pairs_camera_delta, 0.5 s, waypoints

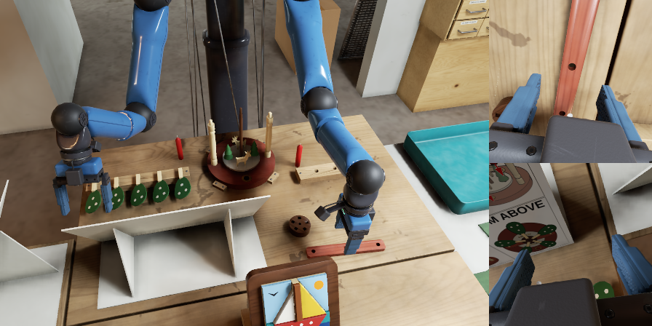R -389 110 931, 3 94 34, -100 6 -6, 94. L 257 188 959, 0 71 71, 12 70 -70, 68. Base. Camera 1735, 0 -71 -71

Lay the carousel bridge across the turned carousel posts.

R: position x=+0 y=+0 z=+0 | L: position x=+10 y=+34 z=+35 rotation rx=+0.1 ry=-0.4 rz=-0.3 | base forward=+0 left=+0 turn_left=+0.0
